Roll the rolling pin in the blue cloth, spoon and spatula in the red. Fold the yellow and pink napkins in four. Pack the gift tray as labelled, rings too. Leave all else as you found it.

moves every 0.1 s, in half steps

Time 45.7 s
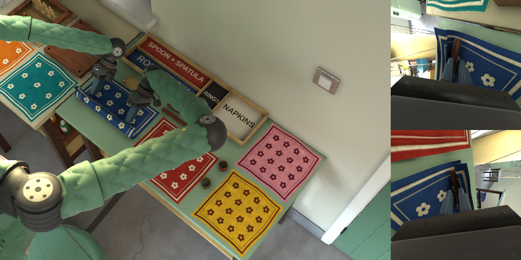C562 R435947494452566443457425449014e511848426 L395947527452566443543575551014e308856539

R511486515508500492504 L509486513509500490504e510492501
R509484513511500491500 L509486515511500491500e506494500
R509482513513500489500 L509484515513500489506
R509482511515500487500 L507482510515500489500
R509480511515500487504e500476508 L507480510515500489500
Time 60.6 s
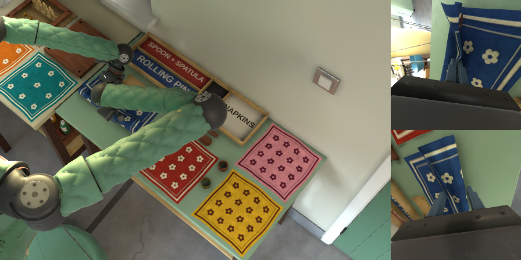C562 R425944498513598516437521425046e510826432 L405950521455571446545570555002e314857538

R496506498
R496506498
R496506498e491506512
R498506498500500498496
R498506498
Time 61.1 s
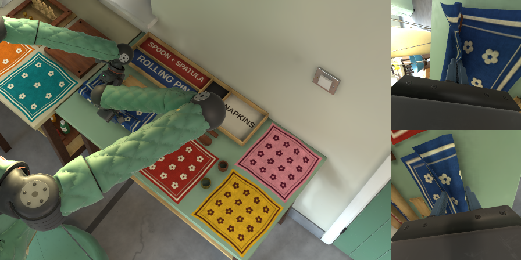C562 R425946498514598516438521425042e509826434 L405950521455571446545570555002e314857538

R498508498
R498508500
R498506498500500500497
R498506498
R498508498
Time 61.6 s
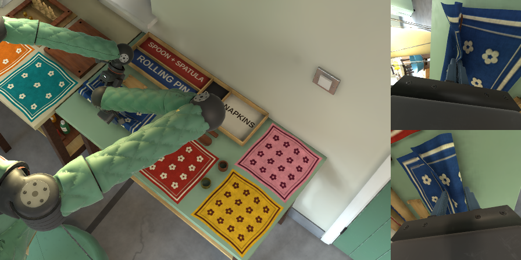C562 R425949498514598516438521425039e509828434 L405950521455571446545570555002e314857538

R498508500
R498506500
R498506500
R498506500500500500497
R498502500
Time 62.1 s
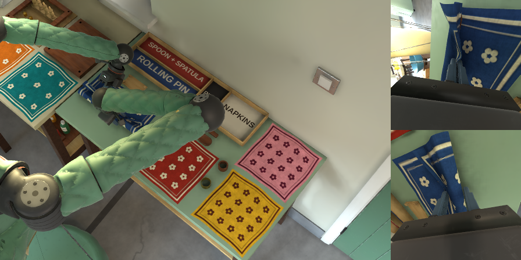C562 R425951498514598516437521425036e509830434 L405950521455571446545570555002e314857538

R498500500
R498500498500500500496
hold
hold
hold
R496498498500500500495
